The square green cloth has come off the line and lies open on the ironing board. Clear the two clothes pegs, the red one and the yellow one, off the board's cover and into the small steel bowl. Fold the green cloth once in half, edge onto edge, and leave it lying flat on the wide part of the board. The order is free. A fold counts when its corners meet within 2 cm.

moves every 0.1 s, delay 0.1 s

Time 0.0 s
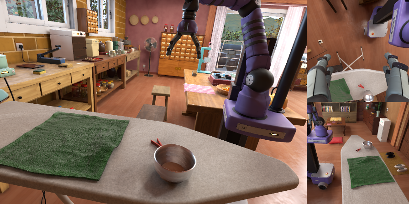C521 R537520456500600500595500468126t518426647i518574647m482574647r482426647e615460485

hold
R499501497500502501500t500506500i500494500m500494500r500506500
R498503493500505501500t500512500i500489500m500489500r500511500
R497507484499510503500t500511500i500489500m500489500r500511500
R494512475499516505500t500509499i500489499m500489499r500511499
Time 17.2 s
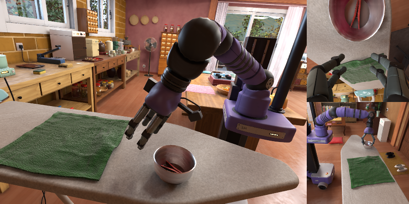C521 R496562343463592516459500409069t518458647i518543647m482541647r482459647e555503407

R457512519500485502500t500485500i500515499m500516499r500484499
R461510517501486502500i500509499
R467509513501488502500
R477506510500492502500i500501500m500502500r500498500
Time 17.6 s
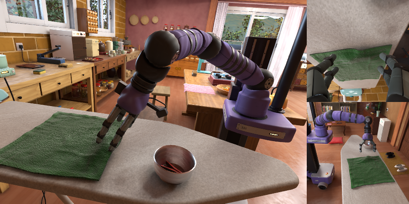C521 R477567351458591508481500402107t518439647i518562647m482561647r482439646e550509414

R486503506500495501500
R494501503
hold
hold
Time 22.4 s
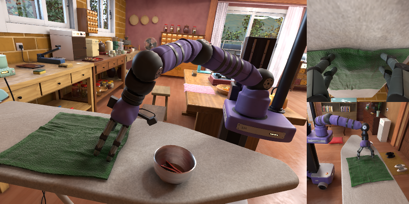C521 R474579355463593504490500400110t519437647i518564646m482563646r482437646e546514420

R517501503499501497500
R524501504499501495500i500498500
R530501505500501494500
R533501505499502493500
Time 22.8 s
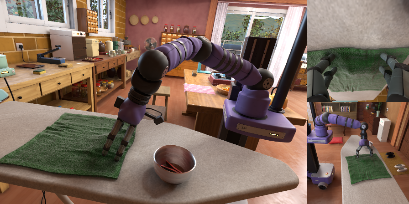C521 R481580356467594503489500401110t519437647i518563646m482563646r482437646e546511424

R531501505499502493500t500499500i500499501
R526502505499502493500
R519501503499501494500
R512501502500501496500
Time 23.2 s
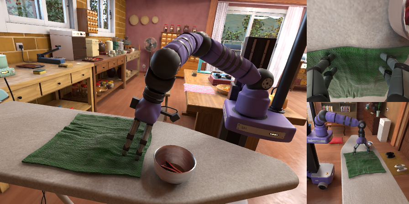C521 R494580358476597503487500401110t518437647i518563647m482563646r482437646e546507430

R506501501
Ri500499500
Rt501500500
hold
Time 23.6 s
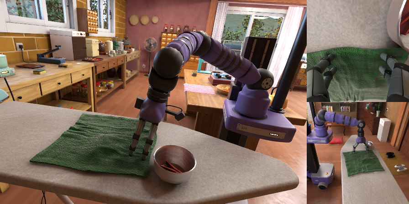C521 R497580359479598503486500401111t518436647i518563647m482563646r482437646e546507431

R500500500t500503500i500497500m500497500r500503500
R500495500t500509500i500492500m500491500r500509500
R500488501500501500500t500512500i500488500m500487500r500513500
R501481506500505500500t500510500i500488500m500488500r500513500
R502479511499510500500t500506500i500488500m500487500r500513500
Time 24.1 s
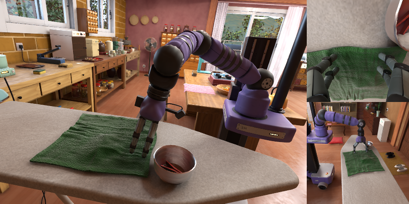C521 R497578359480598503485500401096t518444647i518556646m482555646r482445646e546506431

R503485516498517499500t500504500i500488500m500487500r500513500
R503493521498523498500t500505500i500488500m500488500r500512500
R504497523499526498500t500507500i500488500m500488500r500512500
R505498525499526498500t500509500i500488500m500488500r500512500
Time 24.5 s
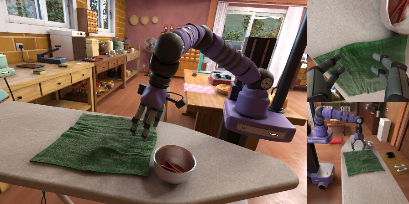C521 R499571367483598506457498410072t518453647i518540646m482539646r482461646e549499437

R505499525498525499500t500509500i500488500m500488500r500512500
R504500525498526499500t500510500i500488500m500488500r500512500
R504499524499526498500t500512500i500488500m500490500r500506500
R505499524498526498500t500512500i500495500m500495500r500505500
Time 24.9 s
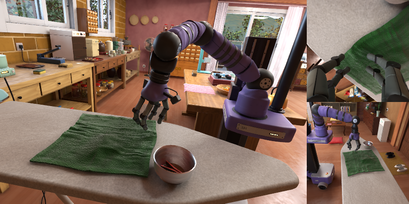C521 R501571377487599509428497430050t518463647i518528647m482527647r482474646e550496442

R505499525498526498500t500512500i500495500m500496500r500504500
R504499525498525498500t500501499i500497499m500497499
R504499524499525498500t500503499i500490498m500491498r500509498
R505499525499526498500t500504500i500499500m500499500r500501500
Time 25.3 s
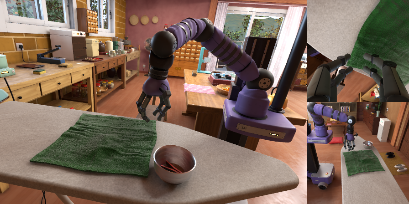C521 R503571388494599510407498463029t518476646i518521646m482520646r482479646e552492449

R504499523498524499500t500504500i500498500m500498500r500503499
R503499520498520499500t500500501i500504501m500504501r500497501e508490512
R503499514499514499500t500499500i500502500m500502500r500499500
R502500508500509499500t500502501i500502501m500503501r500497501
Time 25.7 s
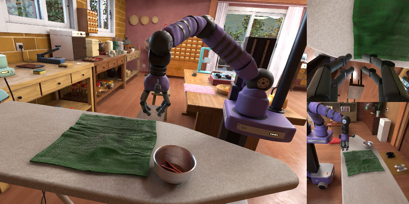C521 R505570398499600509400499499024t518478646i518518646m482517646r482483646e556488456

R500500504t500503500
R500499502500501500500
R500499500
hold
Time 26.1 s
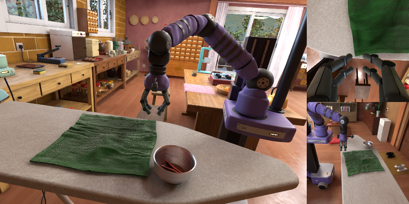C521 R506570400501600509400500507024t518480647i518520647m482520647r482480647e557487457

R499501500
R496506500500498500500
R493511500500496500500
R492515500500496500500
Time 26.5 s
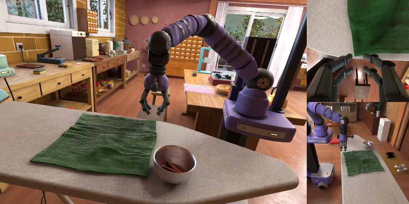C521 R505571400501600509400500506024t518480647i518520647m482520647r482480647e556488457

R493517501500497500500
R496516500500498500500
R499513499
R500507500
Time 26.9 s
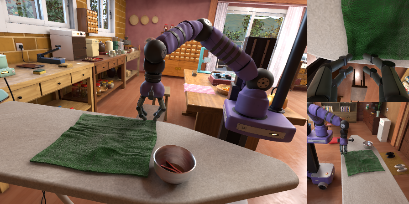C521 R502578400501600509400500501024t518480647i518520647m482520647r482480647e553493456

hold
hold
Rt500505500i500495500m500495500r500505500
hold
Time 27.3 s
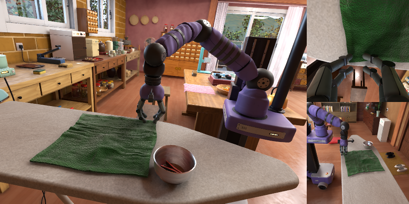C521 R502580400500600509400500501023t518480647i518519647m482520647r482480647e552493456

Rt500505500i500494500m500494500r500505500
Rt500505500i500494500m500494500r500505500
Rt500505500i500494500m500494500r500505500
Rt500505500i500493500m500494500r500505500
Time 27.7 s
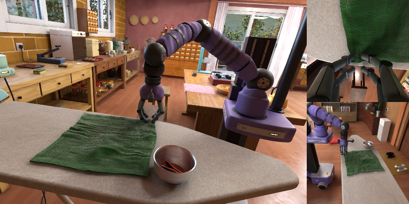C521 R502580400500600509400500501012t518487647i518515647m482513647r482486647e552493456

Rt500505500i500493499m500494500r500505500
Rt500505500i500493499m500494500r500505500
Rt500506500i500493499m500494500r500506500
Rt500506499i500493499m500494499r500506499
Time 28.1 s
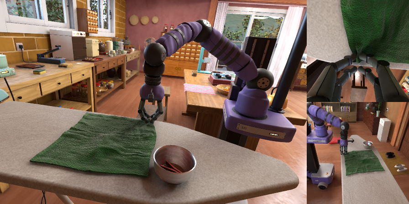C521 R502580400500600509400500501003t518491647i518510648m482507647r482492647e552493456

Rt500507499i500497498m500494499r500506499
Rt500502499i500497498r500507499
Rt500504499i500495498m500496499r500505499
Rt500510495i500485494m500487494r500512494
Rt500516492i500476489m500478488r500521488
Rt500520489i500470484m500472483r500527484
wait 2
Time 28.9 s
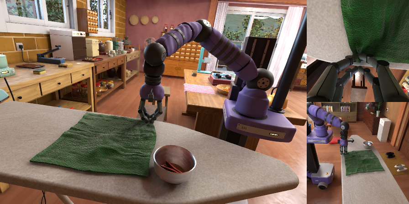C521 R502580400500600509400500501000t518494647i518510648m482505648r482495647e552493456

R499496500r500525485
R498490501500500501500
R494480501499500502500
R489472502498501503500
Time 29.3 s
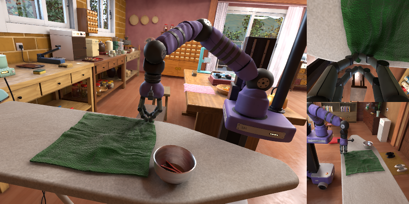C521 R501577400499600509400499501000t518494647i518510648m482505648r482495647e553493456

R480469503497501504500
R472468504497501505500
R466472505497502505500
R463479505497502506500
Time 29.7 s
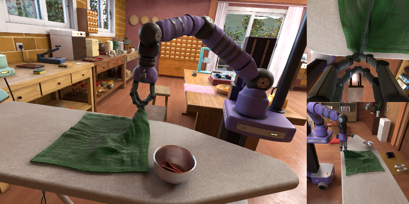C521 R491563402493600504400493503000t518494647i518510648m482505648r482495647e555490457

R459486505497501506500
R458491505497501506500
R457498506497502506500
R457504506497502506500
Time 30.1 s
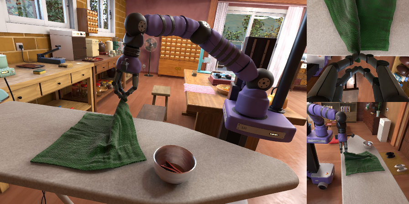C521 R472558404485599500401485506000t518494647i518510648m482505648r482495647e551495453

R458512506497502507500
R461518505497502507500
R467522505497501506500
R474526503498501505500
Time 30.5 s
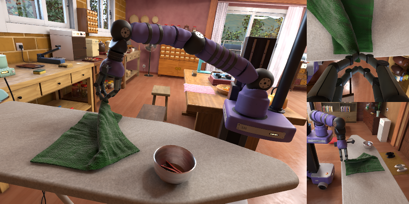C521 R454564407476597496403477510000t518494647i518510648m482505648r482495647e545507446

R482526503498501504500
R489524501498501504500
R494518501
R497512501m500474484
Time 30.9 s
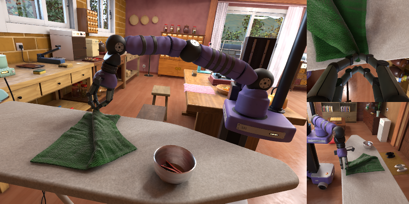C521 R447575407471595493405472512000t518494647i518510648m482505648r482495647e541515446

R498507500t500511493i500480489m500483489r500516490
Rt500497498i500496496m500501497r500499497
R500499500500500501500t500488499i500508498m500514499r500487499
Rt500487500i500511499m500515500r500486500
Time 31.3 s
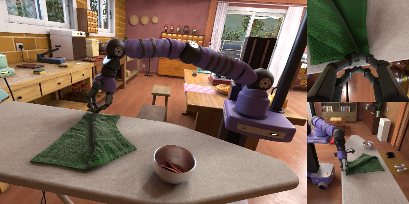C521 R446578407470595493405471512002t518491646i518510646m482506646r482493646e541517446

Rt500488501i500513501
Rt500495501i500506501r500494501
Rt500499500
Rt500501500
hold
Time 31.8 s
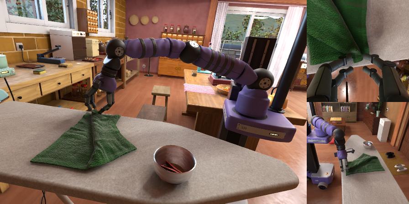C521 R446577408470595493405471512025t518479647i518521646m482520646r482480646e541517446

hold
R501493500
R502485500
R503473498
R505466494501499500500
